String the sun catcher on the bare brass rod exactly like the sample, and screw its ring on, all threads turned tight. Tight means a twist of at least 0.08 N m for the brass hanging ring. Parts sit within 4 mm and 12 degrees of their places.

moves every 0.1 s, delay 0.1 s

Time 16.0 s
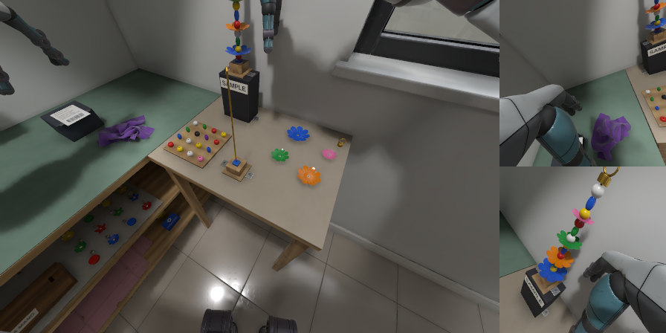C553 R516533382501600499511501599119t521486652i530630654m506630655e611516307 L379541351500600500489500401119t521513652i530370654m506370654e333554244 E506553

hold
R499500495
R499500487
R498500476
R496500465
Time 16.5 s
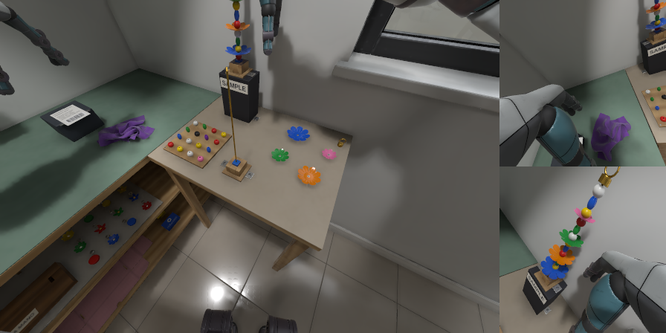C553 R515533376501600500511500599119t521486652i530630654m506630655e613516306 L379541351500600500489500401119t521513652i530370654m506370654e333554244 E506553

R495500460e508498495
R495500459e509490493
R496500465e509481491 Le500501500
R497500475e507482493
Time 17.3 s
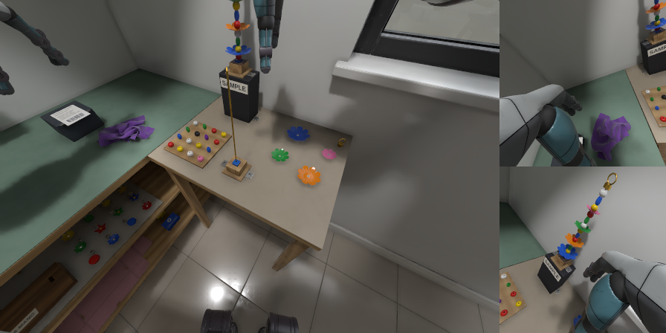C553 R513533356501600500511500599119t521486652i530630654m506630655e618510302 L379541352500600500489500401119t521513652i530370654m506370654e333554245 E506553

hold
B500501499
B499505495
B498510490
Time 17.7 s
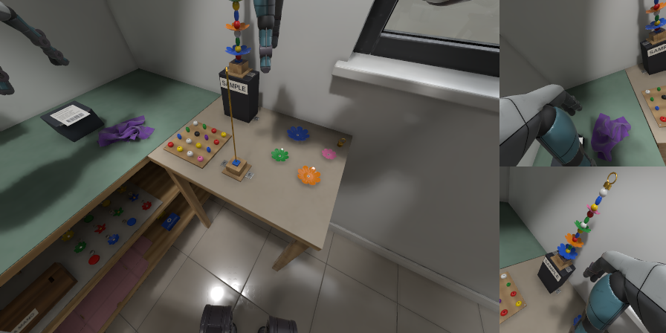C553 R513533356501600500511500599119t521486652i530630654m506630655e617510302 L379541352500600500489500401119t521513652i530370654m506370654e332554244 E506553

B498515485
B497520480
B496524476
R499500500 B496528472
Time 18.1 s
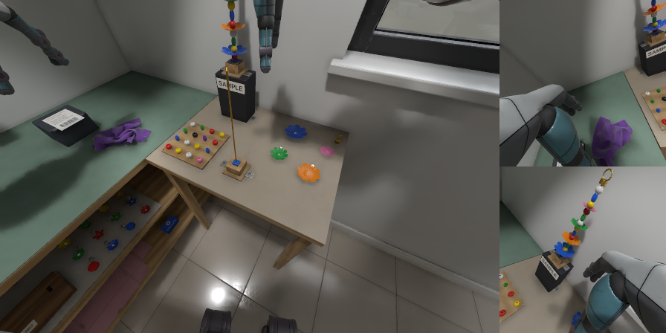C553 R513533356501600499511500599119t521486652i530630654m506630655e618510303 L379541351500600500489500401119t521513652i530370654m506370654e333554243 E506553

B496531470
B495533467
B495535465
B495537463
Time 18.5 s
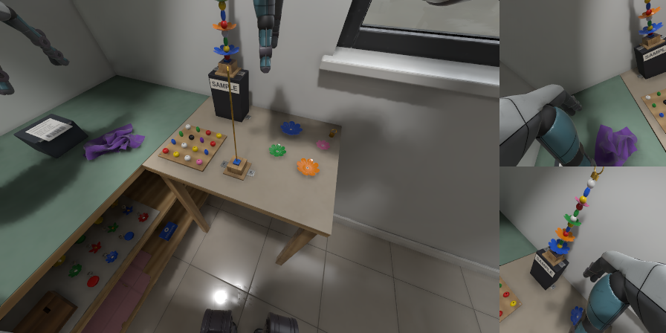C553 R513533356501600500511500599119t521486652i530630654m506630655e618510304 L379541351500600500489500401119t521513652i530370654m506370654e334553242 E506553

B495538462
B495537462
B495536463
B496535465
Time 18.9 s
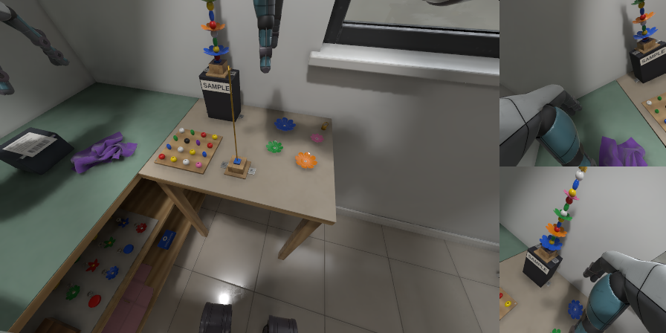C553 R513533356501600500511500599119t521486652i530630654m506630655e618510302 L379541351500600500489500401119t521513652i530370654m506370654e333553245 E506553

B496533467
B496530470
B496527473
B496524476
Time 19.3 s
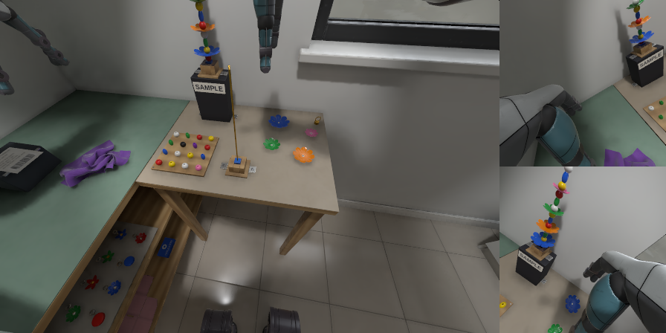C553 R513533356501600500511500599119t521486652i530630654m506630655e618510303 L379541351500600500489500401119t521513652i530370654m506370654e334553243 E506553

B497519481
B498514486
B499509490
B499505495
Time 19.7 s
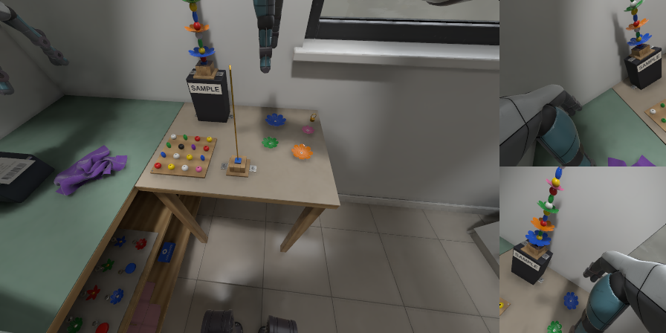C553 R513533356501600500511500599119t521486652i530630654m506630655e618510303 L379541351500600500489500401119t521513652i530370654m506370654e333553244 E506553

hold
hold
hold
hold
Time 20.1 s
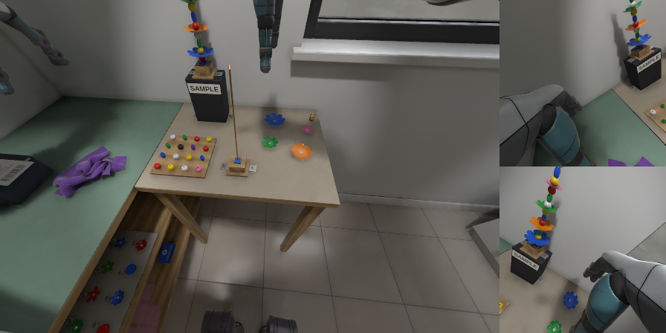C553 R513533356501600500511500599119t521486652i530630654m506630655e617510302 L379541352500600500489500401119t521513652i530370654m506370654e333554245 E506553

hold
E501496
E504477
E510448
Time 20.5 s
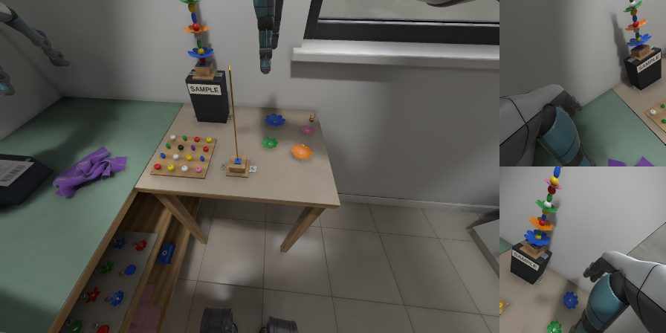C552 R513533356501600499511500599119t521486652i530630654m506630655e618511302 L379541352500600500489500401119t521513652i530370654m506370654e333554245 E506552

E514423
E516417
E512434
hold
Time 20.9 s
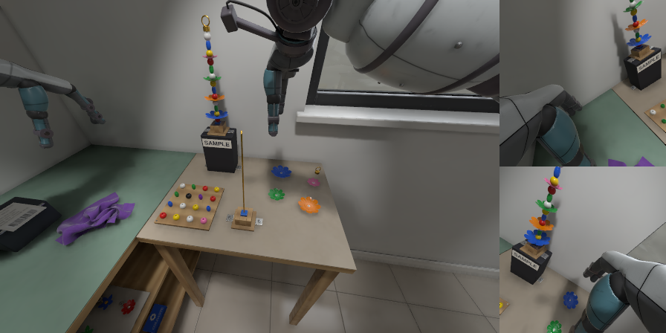C535 R520540352501600499516500599119t521486652i530630654m506630655e621518292 L385548354500600500484500401119t521513652i530370654m506370654e334561249 E509535

hold
hold
hold
hold
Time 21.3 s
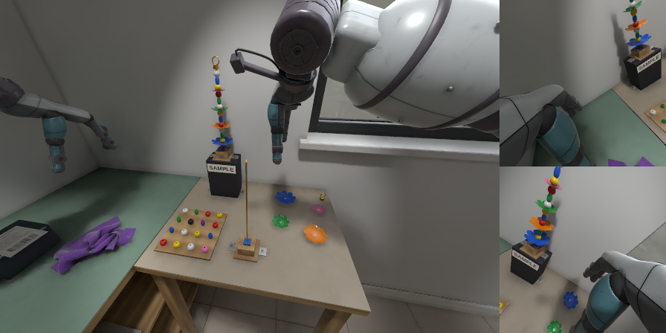C530 R521543350501600499518500598119t521486652i530630654m506630655e622520289 L387550355500600500482500402119t521513652i530370654m506370654e334563251 E510530

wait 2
Rm500499500
Ri497500500m500482500
Ri494500500m500450485
Ri493500499m502434457
Ri495500499m503449443
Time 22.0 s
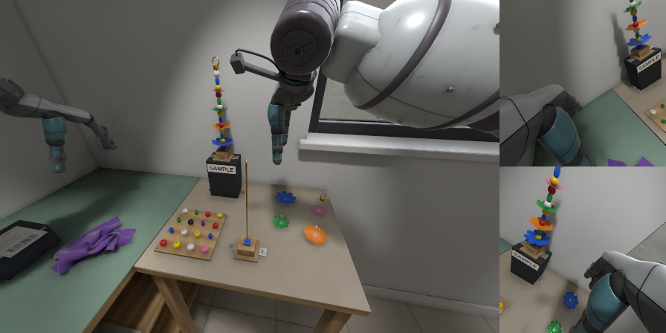C530 R521543350501600499518500598097t521486652i524629653m506577636e622520289 L387550355500600500482500402119t521513652i530370654m506370654e334563251 E510530

Rm503477457
Rm501494481
Rm500499494
hold
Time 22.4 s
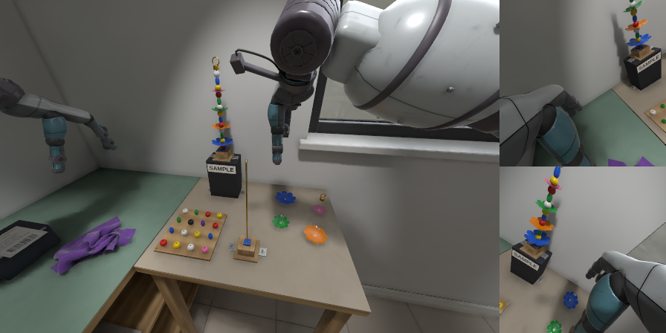C530 R521543350501600499518500598085t521486652i522629653m509555594e622520289 L387550355500600500482500402119t521513652i530370654m506370654e334563251 E510530

Rm500500499
Li499500500m500502500
Li497500500m500524498
Li494500500m500554482
Li493500499m502566454
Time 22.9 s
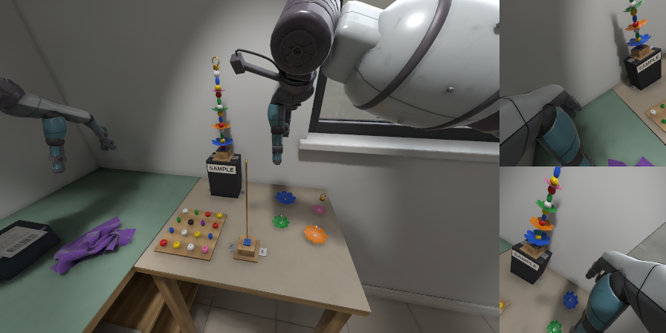C530 R521543350501600499518500598085t521486652i522629653m509555593e622520289 L387550355500600500482500402108t521514652i527370653m506399650e334563251 E510530

Lm503546449
Lm502519465
Lm501505486
Lm500502492
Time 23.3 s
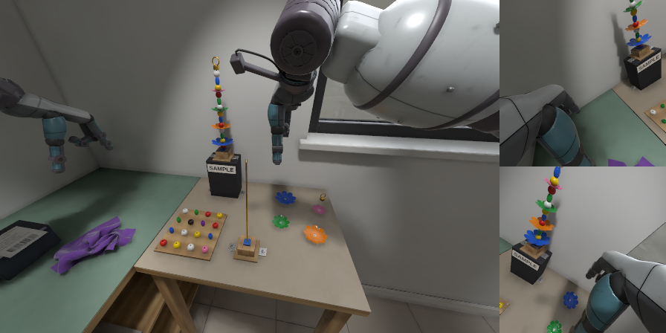C530 R521543350501600499518500598085t521486652i522629653m509555593e622520289 L387550355500600500482500402084t521514652i522374654m508445600e334563251 E510530

Lm500500494
hold
hold
R502504502500495500500t500501500i499493502 L510501499500504500500t500499500i499501500
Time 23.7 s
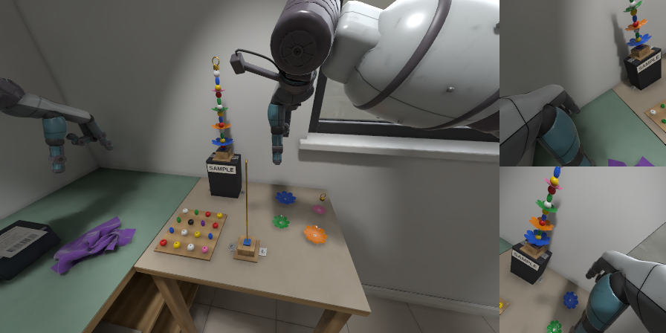C530 R521543350501600499518500598085t521486652i522629653m509555593e622520289 L387550355500600500482500402083t521514652i522374654m508445593e334563251 E510530

R505509504500488500500t500504501i499488502 L522503497499508499500t500496501i500505500
R509515506500481500500t500507501 L538505495499514498500t500493501i500507500
R511518508501475501500t500509501i500494500 L549507493498518497500t500491501i500507499e503496511
R512521509501473501500i501496500 L554508493498520497500t500490501i500506499e507503519
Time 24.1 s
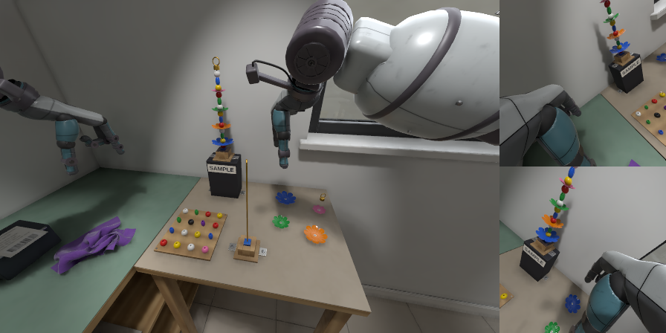C530 R524548353501600500491500600072t522494653i521617655m509555593e629528285 L402553352502600498464499407071t522506653i522385655m508445593e334561254 E510530

R512521509500472501500t499505500i500497500 L555509493498521497500t500489500i500507499e513513528
R511521509500472501500t500505500 L555509493498521497500t500489500i500508500e519521535
R511521509501472501500t500502500i500497500 L555509494498521496500t500490500i500510500e525526540
R511522509501472501500t500507501i500493501m500500498 L555508494497521496500t500490500i500510500
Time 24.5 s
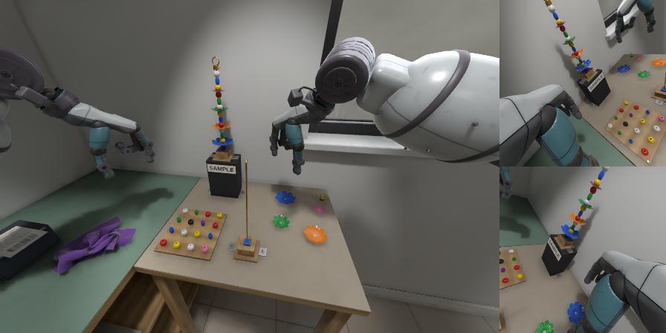C530 R529557357501600501452500587064t522500653i521613655m509555593e637538279 L426556349505600494437499422052t522493653i522395655m508445593e342568267 E510530

R513524510500475501500t500501500i500501500m500499500 L555509493497521497500t500490500i500511500
R517532514500484501500t500501500m500500501e507521491 L555511493498521497500t500490500i500511500
R520539517m500500501e509520489 L553515493498520496500t500490500i501511500
R518535515e507517491 L547524494498514497500t500491500i501511500
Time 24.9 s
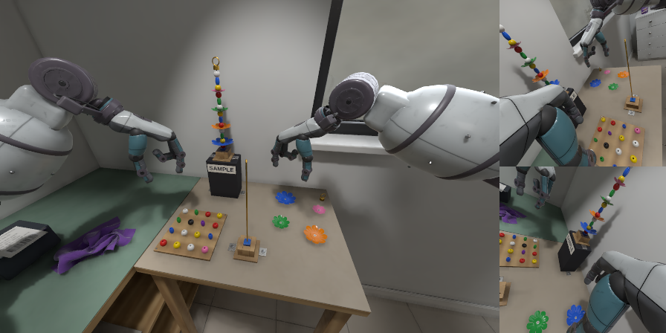C530 R535568361500600501431499573062t521502654i521614655m509554593e639546276 L447560346506599490418499442036t522482653i522407655m508445593e352576280 E510530

R514526511e504514494 L539534495t500490500i501505500
R506513505e503505496 L528533496500501499500t500490500i500505500
Re501501499 L519526497t500501500i500502500
L509514498t500495498i501510498m500500498
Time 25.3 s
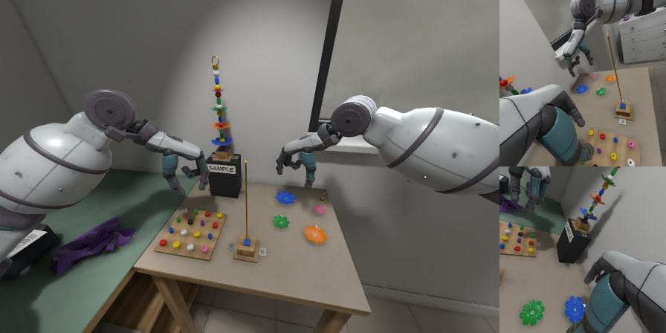C530 R540578365499600501432499573062t521502654i521614655m509554593e641551273 L462573344507599488413500450020t522470654i523415655m508445593e361585286 E510530

Lt500499500i500502500m500501500
Lt500496500m500500501
Lt500497501m500500501
L500500500t500495499i500505499
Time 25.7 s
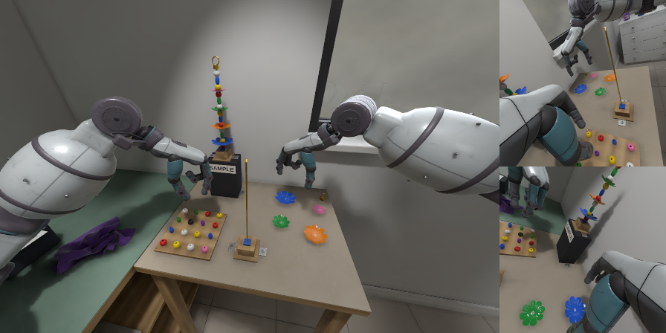C530 R539577365500600501432499573062t522502654i521614655m509554593e641551273 L464575343507599488414500450016t522469653i523418655m508446593e361587286 E510530

Lt500499500i500501500e492488497
Lt500499500i500499500e484476494
Le482471493
Le483471493
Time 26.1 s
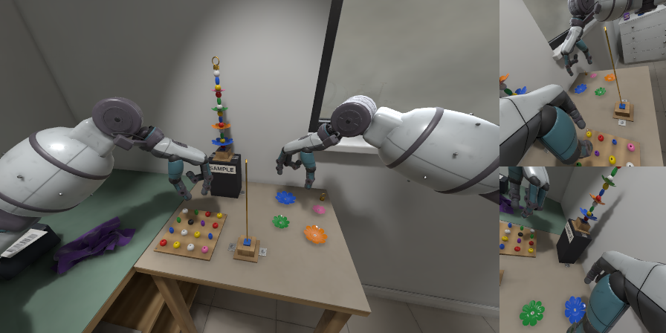C530 R539578365500600501432499573062t522502654i521614655m509554593e641551273 L464575344507599488414500450013t522466653i523419655m508446593e356579284 E510530

L500500500e484472493
Le486474493
Le489476494
Le489474494
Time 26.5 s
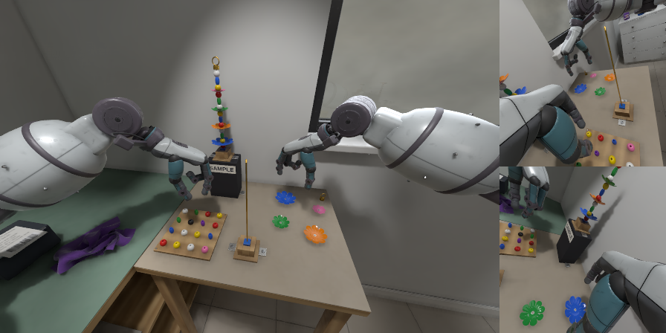C530 R539578365500600501432499573062t522502654i521614655m509554593e641551273 L464575344507599488414500450013t522466653i523418655m508446593e351568282 E510530

Le490477494
L500500500e492478495
L501500500500501500500e493479496
Le495480497
